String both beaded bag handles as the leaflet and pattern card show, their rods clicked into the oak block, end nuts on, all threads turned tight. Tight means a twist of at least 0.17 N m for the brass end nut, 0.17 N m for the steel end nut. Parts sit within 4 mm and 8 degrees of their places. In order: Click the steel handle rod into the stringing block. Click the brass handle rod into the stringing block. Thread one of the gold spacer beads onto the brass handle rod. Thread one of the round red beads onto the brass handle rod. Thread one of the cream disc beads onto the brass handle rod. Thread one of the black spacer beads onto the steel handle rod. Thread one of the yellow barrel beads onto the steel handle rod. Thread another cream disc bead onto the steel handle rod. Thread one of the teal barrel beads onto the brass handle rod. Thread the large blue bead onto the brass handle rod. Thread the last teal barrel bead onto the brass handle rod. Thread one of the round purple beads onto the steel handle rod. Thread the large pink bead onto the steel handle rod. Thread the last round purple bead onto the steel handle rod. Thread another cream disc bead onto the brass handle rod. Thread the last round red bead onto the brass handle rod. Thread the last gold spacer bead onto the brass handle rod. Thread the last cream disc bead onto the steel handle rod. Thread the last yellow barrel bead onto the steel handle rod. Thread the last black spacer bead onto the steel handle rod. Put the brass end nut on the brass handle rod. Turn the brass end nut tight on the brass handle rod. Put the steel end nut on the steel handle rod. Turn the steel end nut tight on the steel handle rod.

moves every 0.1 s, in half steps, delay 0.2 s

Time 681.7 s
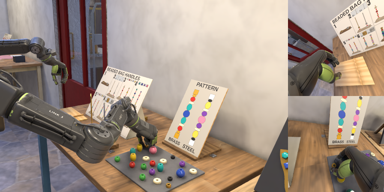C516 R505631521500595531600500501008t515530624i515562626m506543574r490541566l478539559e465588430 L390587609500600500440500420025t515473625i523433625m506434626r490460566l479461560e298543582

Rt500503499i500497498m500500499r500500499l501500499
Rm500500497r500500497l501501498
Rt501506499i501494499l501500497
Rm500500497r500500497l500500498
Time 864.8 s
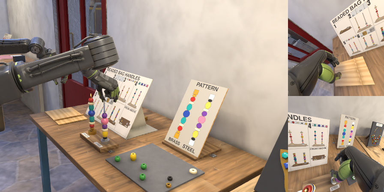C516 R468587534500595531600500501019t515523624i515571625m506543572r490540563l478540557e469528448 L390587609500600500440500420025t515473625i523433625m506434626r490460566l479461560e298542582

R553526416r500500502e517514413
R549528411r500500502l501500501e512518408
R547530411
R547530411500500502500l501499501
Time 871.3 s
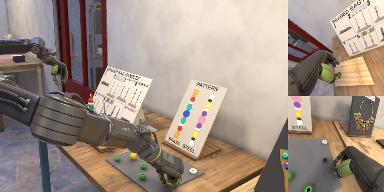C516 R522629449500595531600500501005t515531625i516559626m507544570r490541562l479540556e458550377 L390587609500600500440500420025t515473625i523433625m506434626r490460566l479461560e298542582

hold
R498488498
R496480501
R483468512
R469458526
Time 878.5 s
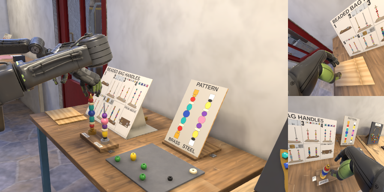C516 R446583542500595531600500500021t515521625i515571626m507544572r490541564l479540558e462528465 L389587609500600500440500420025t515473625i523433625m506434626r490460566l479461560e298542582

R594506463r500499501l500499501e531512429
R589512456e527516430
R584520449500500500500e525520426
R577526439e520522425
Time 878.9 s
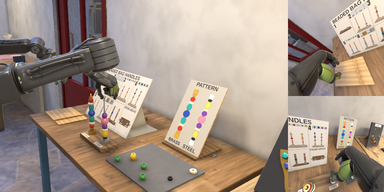C516 R465584534500595531600500501024t515520624i515574626m507544574r490540566l478539559e469528450 L390587609500600500440500420025t515473625i523433625m506434626r490460566l479461560e298542582

R574530434e516524423
R572532434e512526422
R572532434e506526427
R572532436e503524429
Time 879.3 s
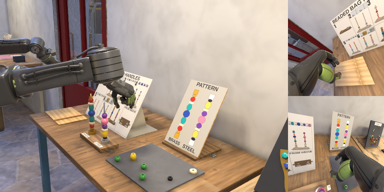C516 R483590521500595531600500501024t515520624i515574626m507544574r490540566l478539560e473533433 L390587609500600500440500420025t515473625i523433625m506434626r490460566l479461560e297542582

R572532434e499524432
R572532434e496522436
R572534434e492520443
R572532436e491518451
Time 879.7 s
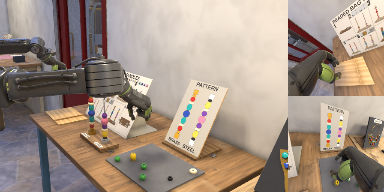C516 R499598507500595531600500501024t515520624i515574626m507544574r490540566l478539560e474538417 L390587609500600500440500420025t515473625i523433625m506434626r490460566l479461560e297541582

R572530436e490516453
R572530436
R572532434
R572530434
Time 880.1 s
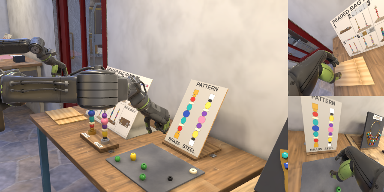C516 R516605493500595531600500501024t515520624i515574626m507544574r490540566l478539560e472543406 L390587609500600500440500420025t515473625i523433625m506434626r490460566l479461560e297542582

R570530436
R570530436e497510490
R568532436e499510496
R561532445e501510504
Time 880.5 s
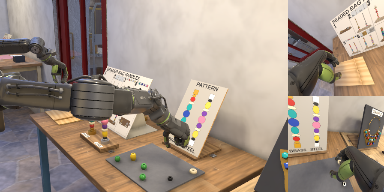C516 R532613479500595531600500501024t515520624i515574626m507544574r490540566l478539560e470547399 L390587609500600500440500420025t515473625i523433625m506434626r490460566l479461560e298542582

R549534459
R529526478
R511518490
R502506498
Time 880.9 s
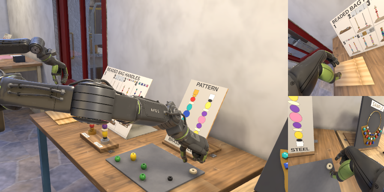C516 R545622468499595531600500501024t515520624i515574626m507544574r490540566l478539560e471550400 L390587609500600500440500420025t515473625i523433625m506434626r490460566l479461560e298542582

hold
hold
hold
hold
R496498501
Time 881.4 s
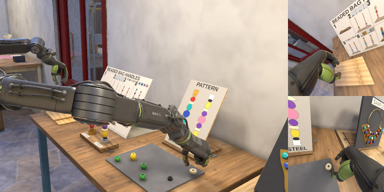C516 R546623468500595531600500501024t515520624i515574626m507544574r490540566l478539560e471550401 L390587609500600500440500420025t515473625i523433625m506434626r490460566l479461560e298542582

R496496503
hold
hold
hold
R497502504
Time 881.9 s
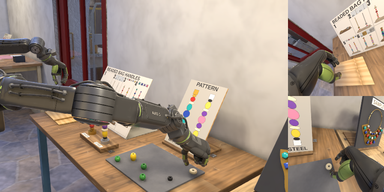C516 R546623468500595531600500501024t515520624i515574626m507544574r490540566l478539560e471550401 L390587609500600500440500420025t515473625i523433625m506434626r490460566l479461560e298542582

R497510510
R500520514
R500528516
R499530510
R499526506
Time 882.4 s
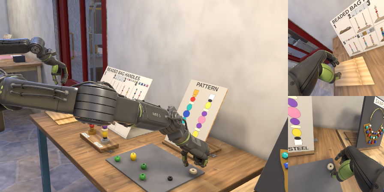C516 R546626471500595531600500501024t515520624i515574626m507544574r490540566l478539560e472552405 L390587609500600500440500420025t515473625i523433625m506434626r490460566l479461560e298542582

R498516500
R496508501
hold
hold
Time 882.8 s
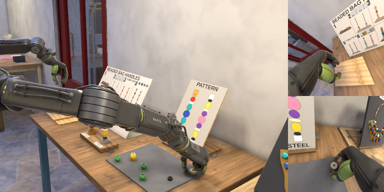C516 R546631472500595531600500501024t515520624i515574626m507544574r490540566l478539560e472554406 L390587609500600500440500420025t515473625i523433625m506434626r490460566l479461560e298542582

hold
R498498498t500504501i500494500
hold
R498500498t500505500i500493499
R498502498t500506500i500493500
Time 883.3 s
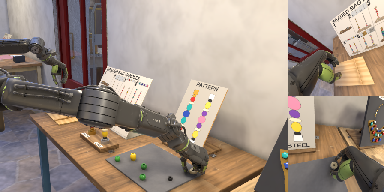C516 R546631472500595531600500500021t515521625i515572626m507544574r490540566l478539560e472554406 L390587609500600500440500420025t515473625i523433625m506434626r490460566l479461560e298542582

R500504498t500506500
Rt500506499i501495500m499500501
Rt500508499i501493499
R500504498i501494500
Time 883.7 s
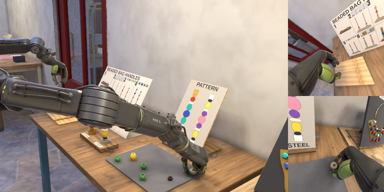C516 R546631472500595531600500501015t515524625i515565626m507544574r490540566l478539560e472554406 L390587609500600500440500420025t515473625i523433625m506434626r490460566l479461560e298542582

Rt499505499i500496499m500500499
Rt500506498m500500497r500501498l501501498
Rr500500497
R498504498500500500500t500506499m500500497l501500497
R498502498m500500497r500500497l500500498
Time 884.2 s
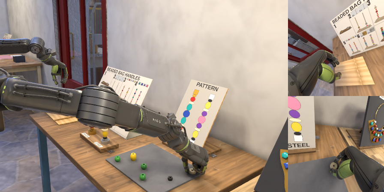C516 R546631472500595531600500501012t516526625i515562626m506544573r490541565l479540558e472554406 L390587609500600500440500420025t515473625i523433625m506434626r490460566l479461560e298542582

R498496498t500505499
R500490498
R500484498
R498478498t500504499r499500500
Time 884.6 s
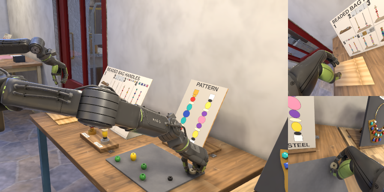C516 R546631472500595531600500501012t515526625i515562626m506544570r490540562l479540556e472554406 L390587609500600500440500420025t515473625i523433625m506434626r490460566l479461560e298542582

Rm500499500
R498492498
Rr500501501
hold
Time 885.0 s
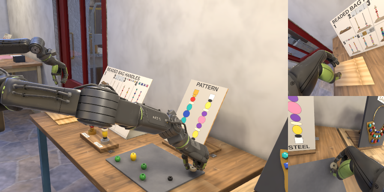C516 R546628472500595531600500501012t515526624i515562626m506544570r490540561l479540556e472553405 L390587609500600500440500420025t515473625i523433625m506434626r490460566l479461560e297542582

R498496500
R498490500
R496480501e500486498
R483466506
R464454517
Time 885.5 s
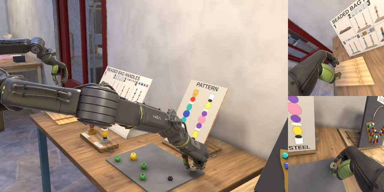C516 R546627472500595531600500500012t515526624i515562626m506543570r490541562l479540556e472553405 L390587609500600500440500420025t515473625i523433625m506434626r490460566l479461560e298542582

R441452528
R424452536
R417452543
R415452544
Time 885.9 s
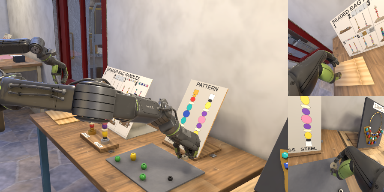C516 R536618476500595531600500500012t515526624i515562626m506543570r490541562l479540556e471549401 L390587609500600500440500420025t515473625i523433625m506434626r490460566l479461560e298542582

R413454544e501482504
R413454542e501478506
R413454542
R413454542
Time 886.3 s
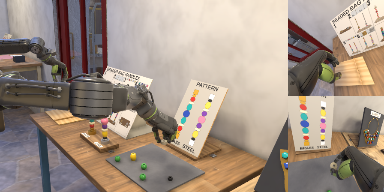C516 R518608486501595531600499500012t515526624i515562626m506543570r490541562l479540556e470545398 L390587609500600500440500420025t515473625i523433625m506434626r490460566l479461560e298542582

R413452544
R415452544
R415454544e510470547
R415454542
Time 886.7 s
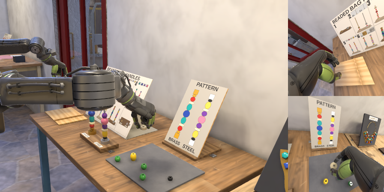C516 R499598495501595531600499500012t515526624i515562626m506543570r490541562l479540556e471542402 L390587609500600500440500420025t515473625i523433625m506434626r490460566l479461560e298542582

R415452542
R415456542
R415454542e501462568
R419454541e496458573
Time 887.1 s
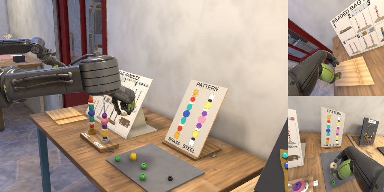C516 R480588505500595531600500500012t515526624i515562626m506543570r490541562l479540556e473536413 L390587609500600500440500420025t515473625i523433625m506434626r490460566l479461560e298542582

R429460540e493466570
R442472538e491474566
R465484529
R486494518
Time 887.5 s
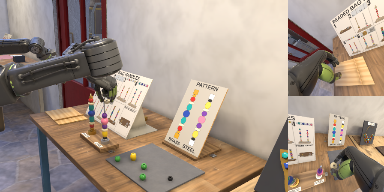C516 R463579514500595531600500500012t515526624i515562626m506543570r490541562l479540556e472528429 L390587609500600500440500420025t515473625i523433625m506434626r490460566l479461560e298542582

R497498506
hold
hold
hold
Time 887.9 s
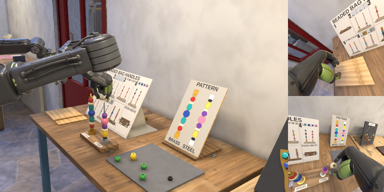C516 R460578518500595531600500500012t515526624i515562626m506543570r490541562l479540556e471525436 L390587609500600500440500420025t515473625i523433625m506434626r490460566l479461560e298542582

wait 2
R501500496
hold
R501500496
hold
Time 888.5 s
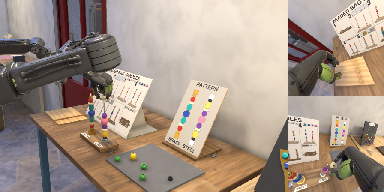C516 R460578518500595531600500500012t515526624i515562626m506543570r490541562l479540556e471525435 L390587609500600500440500420025t515473625i523433625m506434626r490460566l479461560e297542582

hold
hold
R499498510
R501498522
R499500524
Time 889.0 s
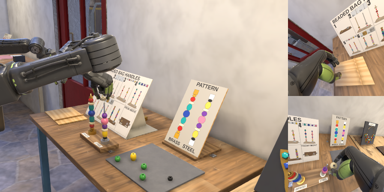C516 R460578518500595531600500500012t515526624i515562626m506543570r490541562l479540556e471526435 L390587609500600500440500420025t515473625i523433625m506434626r490460566l479461560e297542582

R500500518
R499502510
R500504502
R500508498
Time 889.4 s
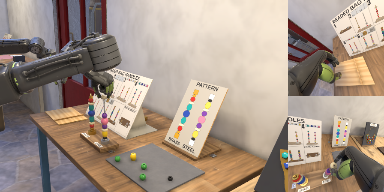C516 R460578523500595531600500501012t515526624i515562626m506543570r490541562l479540556e471526440 L390587609500600500440500420025t515473625i523433625m506434626r490460566l479461560e298542582

R500510498
R500510498
R499508496
R499504496
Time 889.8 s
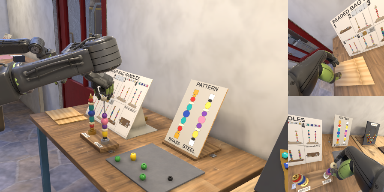C516 R460581523500595531600500500012t515526624i515562626m506543570r490541562l479540556e471527441 L390587609500600500440500420025t515473625i523433625m506434626r490460566l479461560e297542582

hold
hold
R500506498
R500514498
R500528498
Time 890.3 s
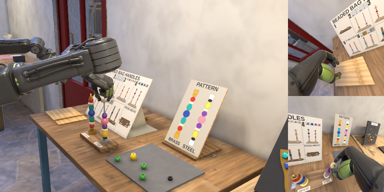C516 R460582523500595531600500500012t515526624i515562626m506543570r490541562l479540556e471528441 L390587609500600500440500420025t515473625i523433625m506434626r490460566l479461560e297542582

R499540496
R499540496e501516508
R499536496500500500500e501510506
R499524496e501510506
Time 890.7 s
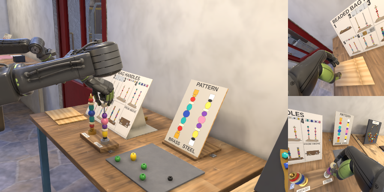C516 R460589523500595531600500500012t515526624i515562626m506543570r490541562l479540556e472532442 L390587609500600500440500420025t515473625i523433625m506434626r490460566l479461560e297542582

R500512498
R500504498
hold
hold
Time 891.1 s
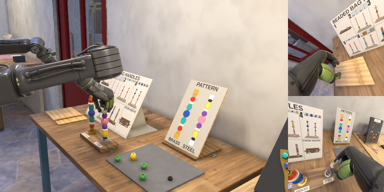C516 R460594523500595531600500500012t515526624i515562626m506543570r490541562l479540556e472533443 L390587609500600500440500420025t515473625i523433625m506434626r490460566l479461560e297541582

Rt500503499i500497499
R499496496t500501500i500499500
R501494492t500499500i500501500
R500492484t500497500i500503500
R502492471t500495500i500506500
R511496462t500495500i500511500m500500502r500500502l500500502
